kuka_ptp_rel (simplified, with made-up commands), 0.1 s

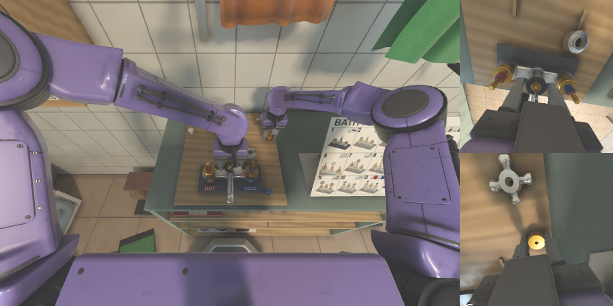R joints 106 20 42 72 -39 -68 55, 596 -174 27, 0 0 -100, 0 -100 0, 33. L joints 135 4 48 110 -32 -58 88, 395 -1 123, 0 0 -100, 2 -100 0, 51. Torso joints 686. Base. Head 0 57. Camera 120 0 628, 54 0 -84, 0 -100 0

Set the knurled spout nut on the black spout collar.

R: GRIP(20.0)
L: PTP_REL {A1 0.41, A2 0.30, A3 0.29, A4 0.10, A5 0.47, A6 -0.55, A7 0.03}
L: GRIP(56.0)
